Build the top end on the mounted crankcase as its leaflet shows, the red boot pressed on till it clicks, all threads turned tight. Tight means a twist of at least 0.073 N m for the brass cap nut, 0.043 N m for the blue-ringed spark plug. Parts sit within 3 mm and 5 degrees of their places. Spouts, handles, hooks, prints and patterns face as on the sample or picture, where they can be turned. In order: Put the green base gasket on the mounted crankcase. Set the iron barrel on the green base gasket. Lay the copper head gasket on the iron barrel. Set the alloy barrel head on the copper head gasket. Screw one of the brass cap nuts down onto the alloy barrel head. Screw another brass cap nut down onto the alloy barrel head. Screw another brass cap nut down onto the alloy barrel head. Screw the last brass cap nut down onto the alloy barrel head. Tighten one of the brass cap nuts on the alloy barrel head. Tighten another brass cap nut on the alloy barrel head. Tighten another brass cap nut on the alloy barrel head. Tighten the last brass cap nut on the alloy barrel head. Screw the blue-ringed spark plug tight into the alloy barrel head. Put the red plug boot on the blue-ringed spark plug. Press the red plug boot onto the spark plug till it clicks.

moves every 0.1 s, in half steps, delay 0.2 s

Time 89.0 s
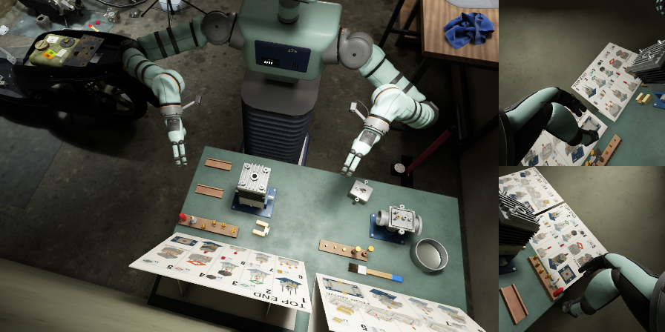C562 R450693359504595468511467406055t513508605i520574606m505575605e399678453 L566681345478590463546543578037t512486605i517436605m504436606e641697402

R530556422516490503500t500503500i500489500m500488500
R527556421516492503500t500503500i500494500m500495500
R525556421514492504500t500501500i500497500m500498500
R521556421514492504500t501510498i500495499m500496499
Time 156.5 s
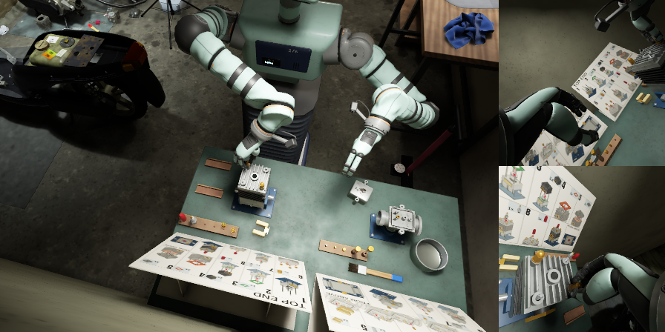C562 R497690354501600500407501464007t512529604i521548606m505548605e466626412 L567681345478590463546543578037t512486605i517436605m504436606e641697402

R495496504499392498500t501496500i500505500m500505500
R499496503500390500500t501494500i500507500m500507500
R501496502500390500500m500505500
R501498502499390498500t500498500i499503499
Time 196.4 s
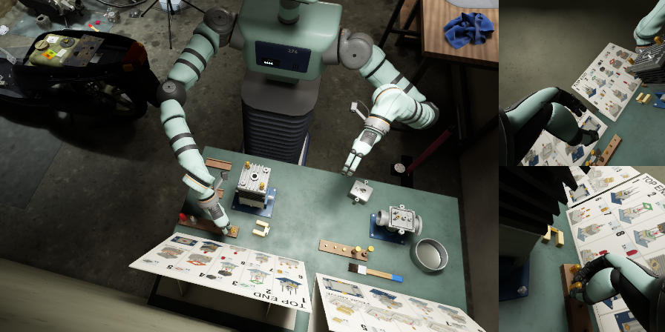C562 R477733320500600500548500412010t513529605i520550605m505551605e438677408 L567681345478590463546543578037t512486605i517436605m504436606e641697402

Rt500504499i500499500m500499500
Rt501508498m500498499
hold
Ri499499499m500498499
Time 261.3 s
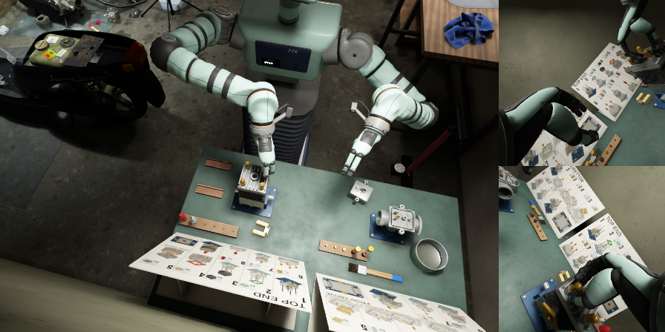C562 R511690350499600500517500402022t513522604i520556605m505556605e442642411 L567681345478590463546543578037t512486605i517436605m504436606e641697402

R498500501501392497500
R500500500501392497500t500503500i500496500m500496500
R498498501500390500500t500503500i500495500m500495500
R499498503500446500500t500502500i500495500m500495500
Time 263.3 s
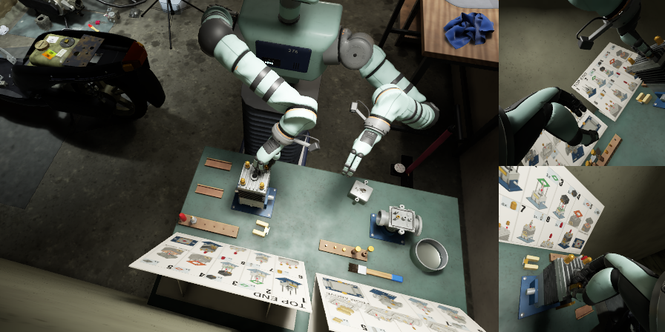C562 R511690350500600501408500461006t512529604i521547605m505547605e481628411 L567681345478590463546543578037t512486605i517436605m504436606e640697402

R497496503500392500500t500496500i500504500m500504500
R499496503500390500500t500494500i499508500m500509500
R501496502499390498500m500506500
R501496502499390498500t501498500i500504500
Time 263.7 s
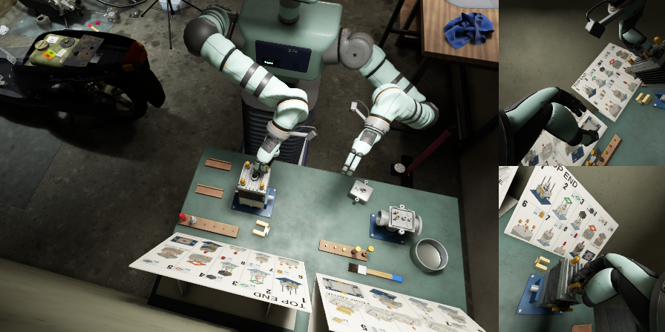C562 R511690350499600501439500421012t512526604i521550605m505550606e465628411 L566681345478590463546543578037t512486605i517436605m504436606e640697402

R497496503499390498500t501501500i500499500m500499500
R497498503499390498500t501504499m500498499
R496498501500392500500t501508498i499496499m500496498
R496498501500390500500t500504500i500495500m500495500
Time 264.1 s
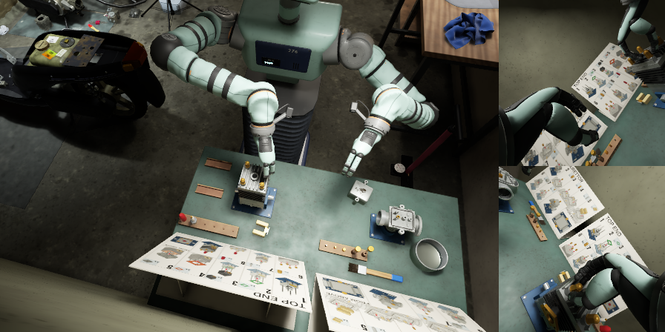C562 R511690350499600500517500402021t513523604i520556605m505556606e442641411 L567681345478590463546543578037t512486605i517436605m504436606e641697402

R498498501501390497500
R500498500501392497500t499495501i500496500m500497501
R501498502501392497500i500495500m500495500
R499498504499448498500i500499500m500495500
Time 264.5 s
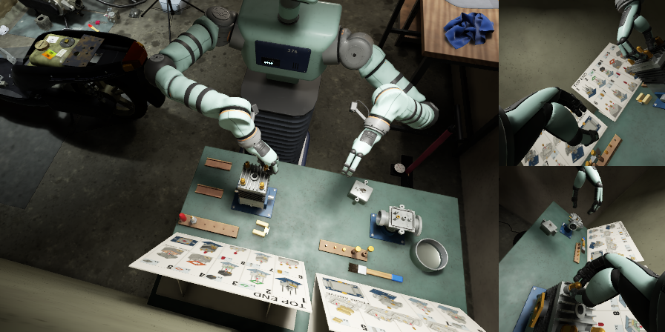C562 R510690350499600499578501438012t513528603i520551605m505552605e436657409 L566681345478590463546543578037t512486605i517436605m504436606e641697402

R499498504498536501500i500501500m500495500
R498496505499592503500m500495500
R496496506500608500500t500503500i500497500m500499499
R498496505499610498500t501508498i499494498m500497497
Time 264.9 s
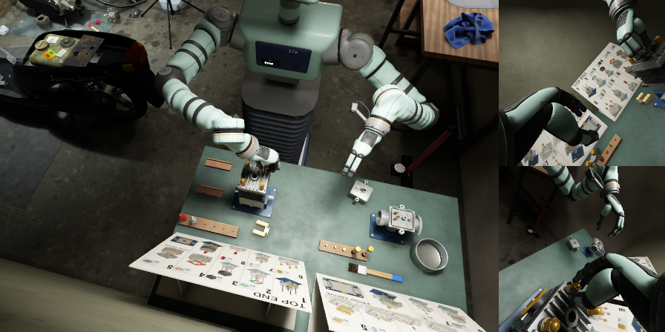C562 R511690350500600500597500474012t512523604i520549605m505547606e440661407 L567682345477590463546543578037t512486605i517436605m504436606e641697402

R499498503497610499500t501512497i499492498m499494496
R499498503498610501500t501510497m499493496
R499496503500610500500t501508498m499493497
R497496503498610501500m500492497e592424497
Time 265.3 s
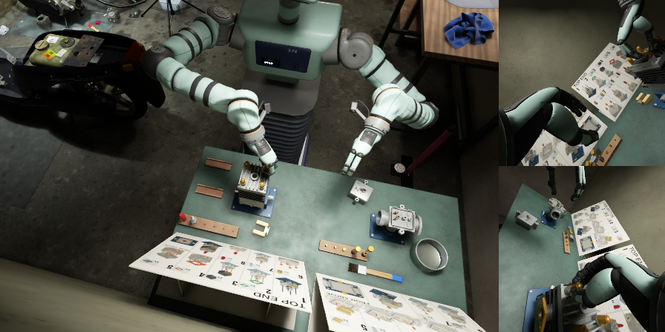C562 R511690350500600500547500412007t513528603i520546605m506548605e437646411 L567681345478590463546543578037t512486605i517436605m504436606e641697402

R497496503498610501500
R497496503499612503500
R498496505499612503500m499493497
R498496505499610503500t500504499i499498499m499497498
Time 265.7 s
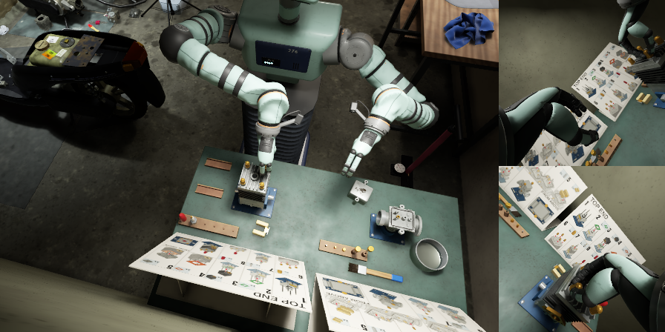C562 R511690350500600501467501406006t513528603i520545605m506547606e455631411 L567681345478590463546543578037t512486605i517436605m504436606e641697402

R499496504499610503500t499500500i500501500m499500500
R499496504499580503500t500499500m500501500e585528496
R499494504498536501500t500498500i500502500m500502500
Rt500497500i500502500m500501499
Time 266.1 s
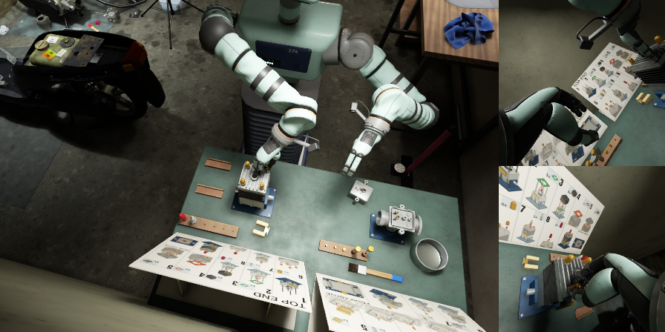C562 R511690350500600501408500461007t513528604i520546605m506548606e482627412 L567681345478590463546543578037t512486605i517436605m504436606e640697402

Rt500496500i500503500m500502499
R499498504t500496500i500508500m500507499
Rt500497501m500506500
R498498501500496500500t500499501
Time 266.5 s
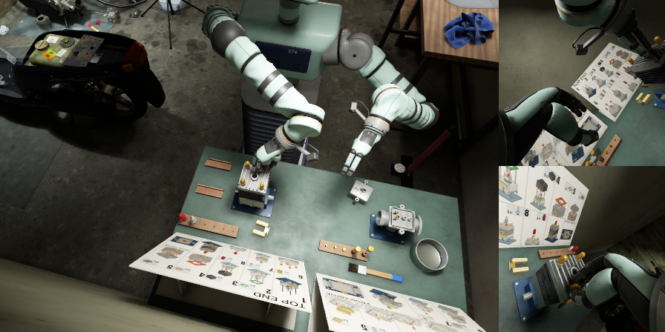C562 R511690350500600501403500476011t513526604i520548605m506550606e486629411 L566681345478590463546543578037t512486605i517436605m504436606e641697402

R496498501500462500500
R497498503500420500500
R498496505499398498500e388500495
R498496505499392498500
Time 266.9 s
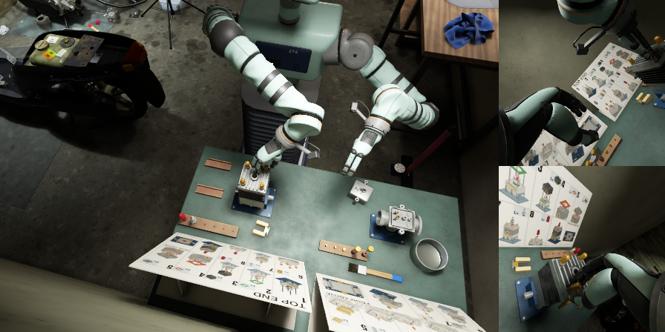C562 R511690350499600501406500465021t513523604i520556605m506556605e483628411 L567682345477590463546543578037t512486605i517436605m504436606e641697402

R497496503499390498500
R498496501499392498500
R498498501500392500500
R499498503500392500500t500502500i500499500m500498500
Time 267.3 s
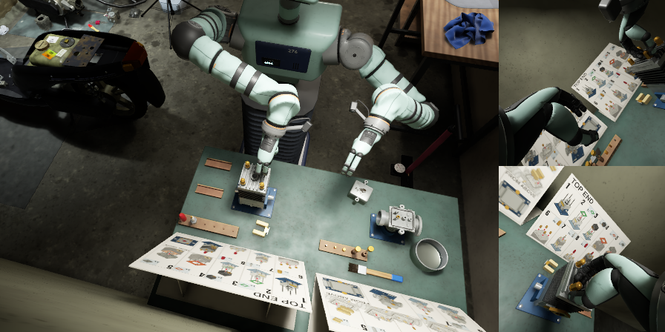C562 R511690351499600500451500413021t513523605i520556605m506556605e457631411 L566681345478590463546543578037t512486605i517436605m504436606e640697402

R497498503501392497500t500504499m499498499
R496498501501392497500t500502500m500498500
R498500501501392497500t500505500i500495500m500495500
R498500501501392497500t500503500
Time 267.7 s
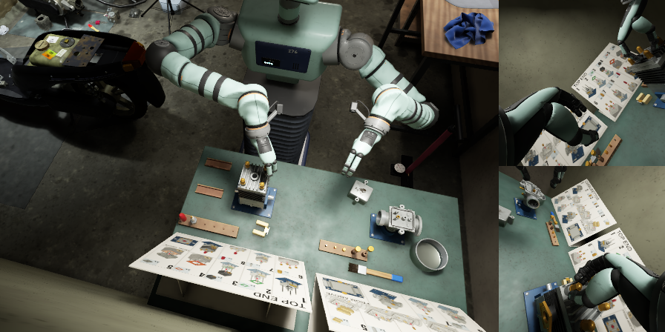C562 R511690351499600500531500405019t513524605i520556605m506555605e438646411 L567681345478590463546543578037t512486605i517436605m504436606e641698402

R498498501499390498500t500504500i500495500m500495500
R499498503499396498500t499499500i500495500m500495500
R501498504500464500500i500495500m500495500
R501498502500552500500t499500500i500499500m500499500
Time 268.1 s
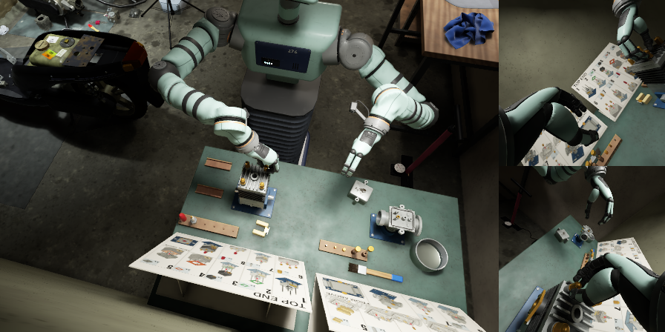C562 R510690350500600499595500468010t513528604i520551605m506550605e439661407 L566681345478590463546543578037t512486605i517436605m504436606e641697402

R498498505500598500500t500507498i499499499m500499499
R496496506498608501500t501512497i499498499m499498498
R499496504498608501500t503513496i499496498m499495497
R503496503500608500500i499494498
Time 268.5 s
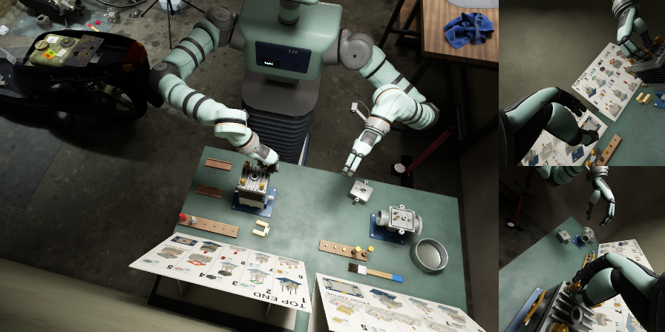C562 R511690350500600500587500452008t512527604i520548605m506547605e437658409 L567681345478590463546543578037t512486605i517436605m504436606e641697402

R503496501500610500500m500494498
R501496502498610501500i499494498
R501496502498608501500m500495498
R501496502499610503500
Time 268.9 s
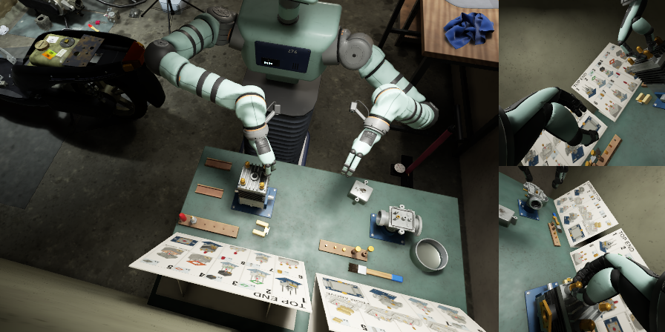C562 R510690350500600501524501403005t512530604i520548605m505547605e441642411 L566681345478590463546543578037t512486605i517436605m504436606e641697402

R501496502499610503500
R501496502499610503500t503510497i499495498m500496498
R501496502501610502500t501504499i500498499m500498499
R500494500501604502500t500499500i500501500m500501500
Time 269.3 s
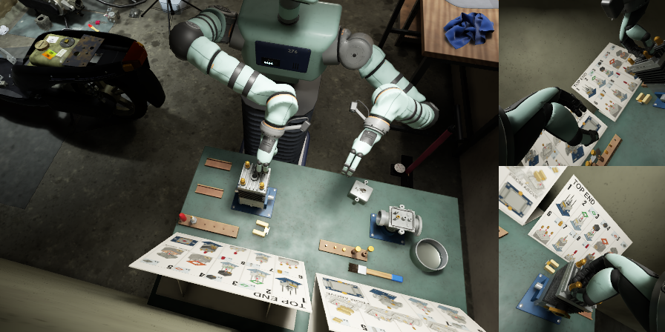C562 R511690350500600500444500417005t512530604i520548605m505546605e462629411 L567681345478590463546543578037t512486605i517436605m504436606e641697402

R500496500499534503500t500499500
R499496503498448501500t501499500i500502500m500502500e446498496
R497496503500402500500t501498500i500503500m500502500
R497496503502390499500t501496500i500505500m500505500e379532487
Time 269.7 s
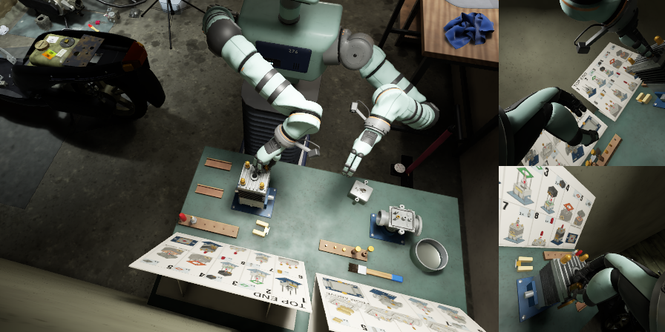C562 R511690350499600500407499463008t511528604i520549605m505548605e482628411 L567682345478590463546543578037t512486605i517436605m504436606e640697402

R499498504502390499500t501495500i500506500m500509500
R501496502499390498500t501497500m500507500
R501496502500390500500m500503500
R497496503500392500500t500501500i500499500m500498500
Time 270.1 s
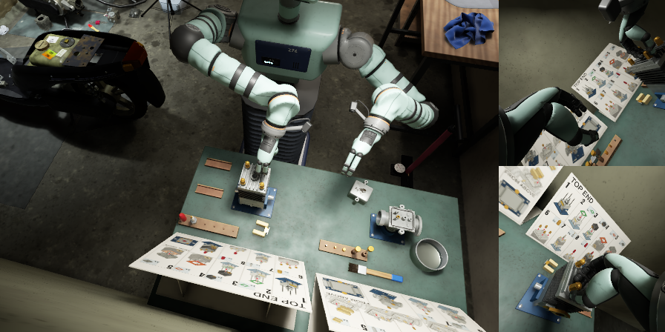C562 R511690350499600500460500408016t512524604i520553605m505553605e456632410 L566681345478590463546543578037t512486605i517436605m504436606e640697402

R497498503499392498500t500504500i499499500m500498500
R496498501499390498500t500501500i500500501m500499500
R496498501500390500500t500504500i500496500m500495500
R498500501502390499500t500504500
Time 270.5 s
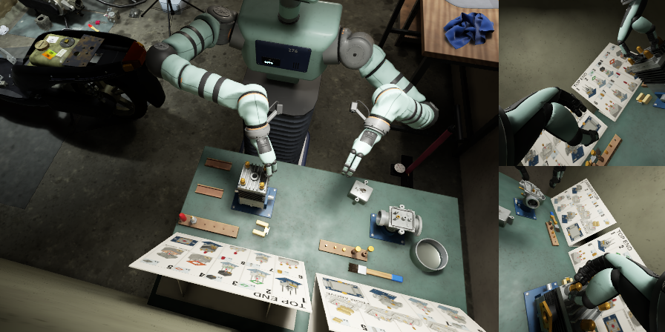C562 R511690351499600500531500405019t513523604i520555605m505555605e438648411 L567681345478590463546543578037t512486605i517436605m504436606e640698402

R500500500501392497500i500494500m500495500
R501498502499396498500t500504500i500495500m500495500
R501498504499464498500t500502500i500495500m500495500
R501498504500552500500t500499500i499500500m500495500
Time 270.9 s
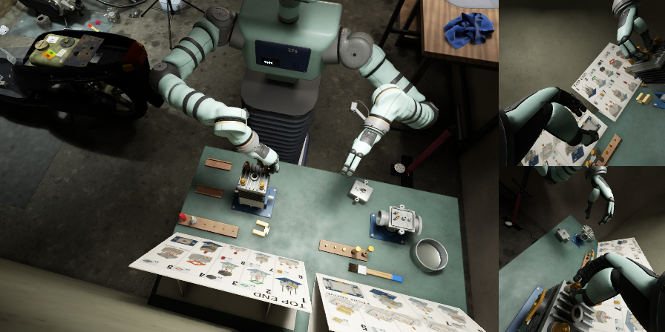C562 R510690350500600500595500468010t513528604i520551605m505550605e439662407 L566681345478590463546543578037t512486605i517436605m504436606e640697402

R498496505499598503500m500495500
R498496505498608501500t501506498i499497499m500499499
R499498504499608498500t501511497i499494498m500496497
R499498503499610498500t501514496i499492498m499494496
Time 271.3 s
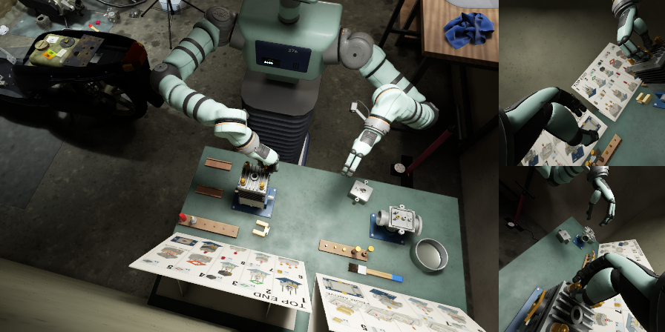C562 R511690350499600500588501452009t512527605i520549606m506546606e437659409 L566681345478590463546543578037t512486605i517436605m504436606e641697402

R499496503500610500500t502513496
R501496504501610502500
R501496502499610503500
R501496502499610503500
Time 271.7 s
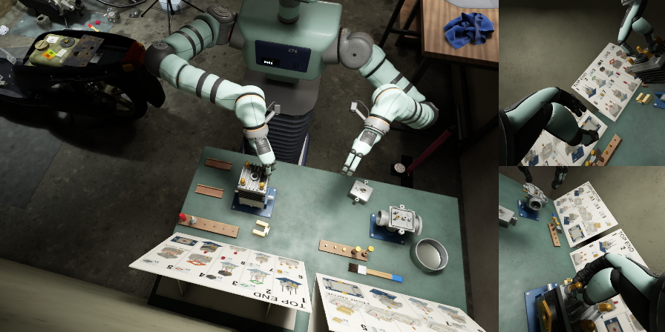C562 R511690350500600501524500403005t511529604i520548606m505547605e440644411 L566681345478590463546543578037t512486605i517436605m504436606e640697402

R499496503499610503500
R499496503499610503500t503510497i499494498m500495498
R499496503499610503500t501504499i500498499m500498499
R499496503499608503500t500499500i500501500m500501500
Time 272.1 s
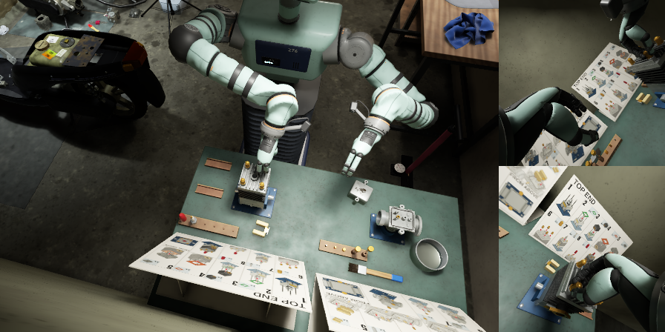C562 R511690350500600501444501417005t511529604i520548606m505546605e462630410 L567681345478590463546543578037t512486605i517436605m504436606e640697402

R499496503499572503500t500499500m500501500
R501494502499528503500t500499500i500502500m500502500
Rt500498500i500503500m500502500
Rt501496500i500505500m500505500
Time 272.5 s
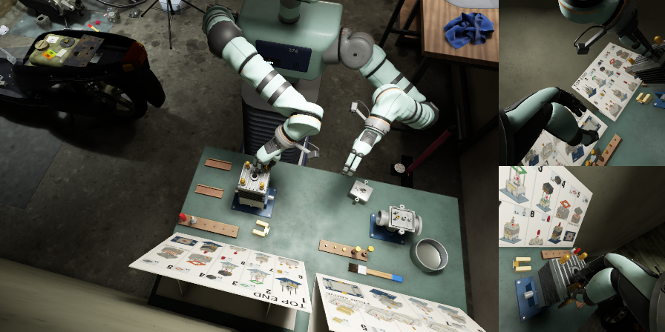C562 R511690350500600500403500474008t511528604i520549606m505548606e484629411 L567681345478590463546543578037t512486605i517436605m504436606e640697402

Rt501493500i500507500m500507500
Rt501496500
Rt501499500
Ri500501500
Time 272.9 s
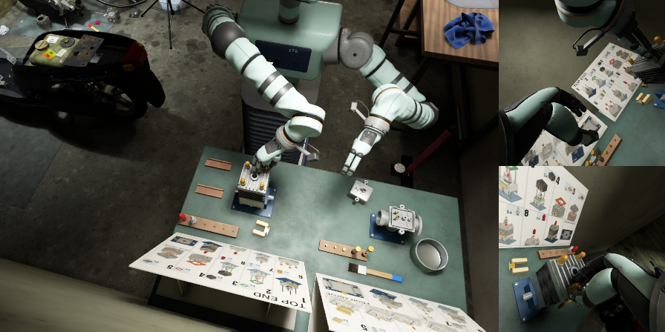C562 R511690350499600500403499477017t511524604i520553606m505553606e486630411 L566681345478590463546543578037t512486605i517436605m504436606e640697402

R497498503500474500500
R497498503500430500500
R495498504501402497500
R496496506501392497500
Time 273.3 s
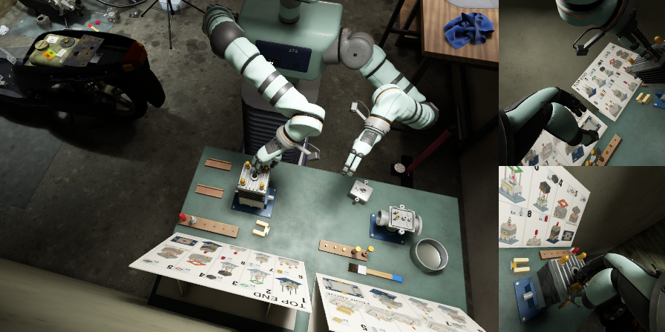C562 R511690350499600500405499469021t512523604i520556606m505556606e484629411 L567681345478590463546543578037t512486605i517436605m504436606e640697402

R497496503499392498500
R499498503499392498500
R501498502500392500500
R498498501500392500500
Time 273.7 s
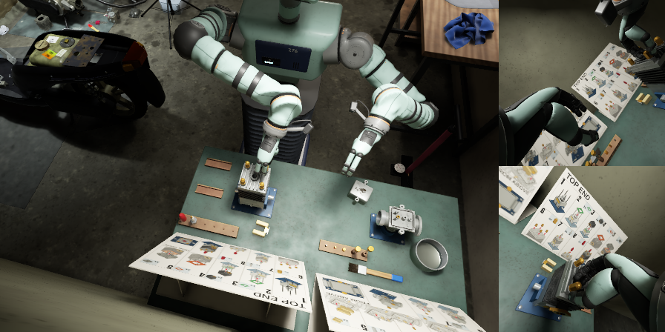C562 R511690350499600500455500411021t512523604i520556606m505556606e459630411 L566681345478590463546543578037t512486605i517436605m504436606e640697402

R496498501501390497500t501503499i500498499m500498499
R496498501501390497500t501507499i499496499m500496499
R496498501501392497500t500505500i500495500m500494500
R496500501501392497500
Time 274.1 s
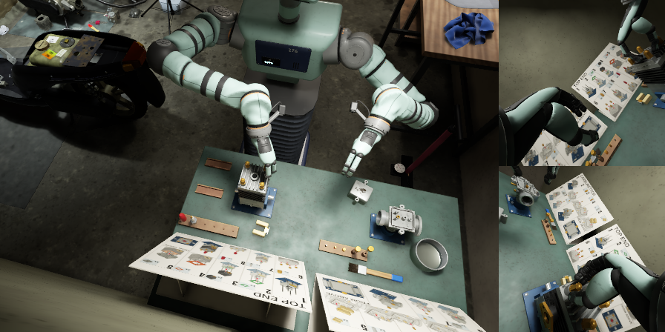C562 R511690350499600500536500407020t512523604i520556605m505556606e439645411 L567681345478590463546543578037t512486605i517436605m504436606e640698402

R499500503501392497500t500497500i500496500m500495500
R501498502500390500500t500497500i500495500m500495500
R501498502499440498500i500495500m500495500
R499498504499528498500i500501500m500495500
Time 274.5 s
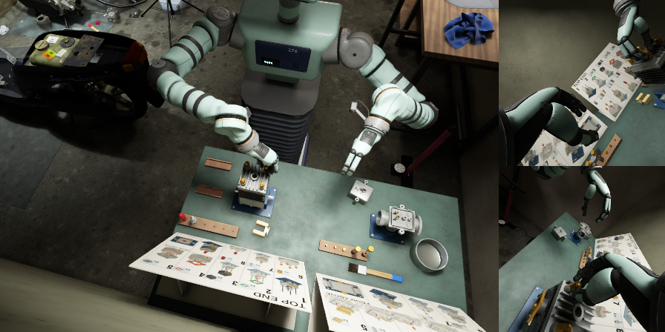C562 R510690350500600500593500462011t513527604i520551605m505550605e438660408 L566681345478590463546543578037t512486605i517436605m504436606e640697402

R496496506499588503500t500503499i499499499m500499499
R496496506498608501500t501508498i499497498m500498498
R498498505499610498500t501512497i499494498m500496497
R499496503499610498500
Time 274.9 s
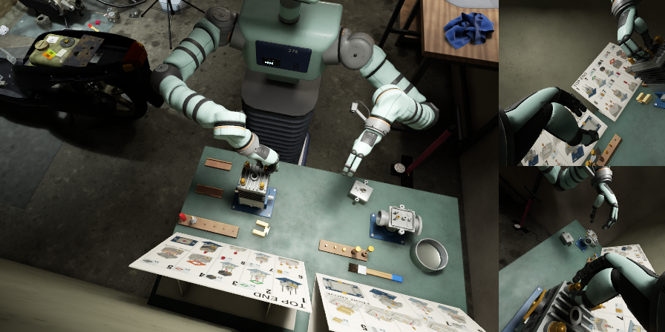C562 R511690350499600500591501458010t513525604i520550605m505546606e437659409 L567681345478590463546543578037t512486605i517436605m504436606e641697402

R501496502500610500500i499494498m500494497
R499496503498610501500
R499496503498610501500t502509497i499494498m499494497
R499496503498610501500
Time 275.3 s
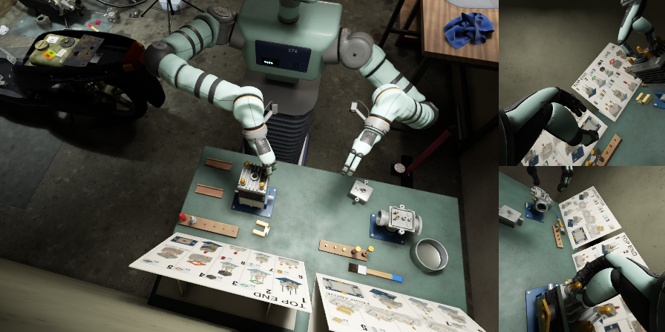C562 R511690350500600501530501405006t512529603i520548605m505547605e440643411 L566681345478590463546543578037t512486605i517436605m504436606e640697402

R499496503499610503500
R499496503499612503500
R499496503499612503500t501505499i499497499m500498499
R496496501499610503500t499500500i499500500m501500500
